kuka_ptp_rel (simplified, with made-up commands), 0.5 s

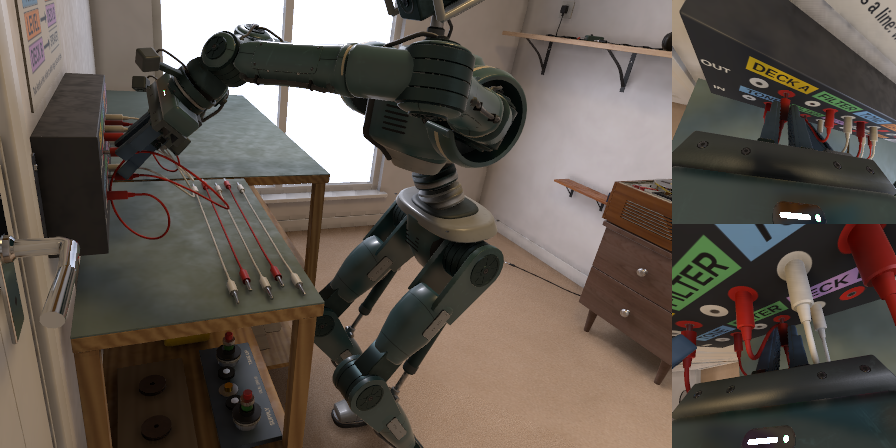R joints 100 9 -105 77 -119 52 -89, 640 44 151, 70 22 -68, 0 -95 -31, 12. L joints 111 38 -107 91 -105 48 -109, 639 138 221, 70 -22 -68, 0 -95 31, 12. Torso joints 316. Base. Camera 648 913 448, -40 -82 -41, -91 39 11

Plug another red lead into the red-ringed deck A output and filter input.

R: PTP_REL {A1 -0.42, A2 -0.74, A3 0.19, A4 -2.50, A5 0.98, A6 -0.77, A7 -1.92}
R: GRIP(0.0)
L: PTP_REL {A1 -0.59, A2 -0.98, A3 0.29, A4 -2.39, A5 0.98, A6 -0.41, A7 -1.70}
L: GRIP(0.0)
SET_base({forward -0.1, left 0.0, turn_left 0.00})
